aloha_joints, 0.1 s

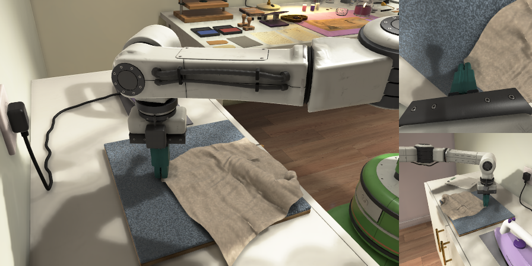R joints 9 80 88 53 -81 -87 -102, 811 -394 29, -1 1 -100, -64 77 2, 2. Torso joints 387. Camera 1152 -19 430, -65 -54 -54, -65 76 2
[0.157, 1.394, 1.533, 0.924, -1.414, -1.511, -1.777, 0.02, 0.387]

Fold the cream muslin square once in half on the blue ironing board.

[0.155, 1.390, 1.535, 0.924, -1.411, -1.506, -1.777, 0.00, 0.387]
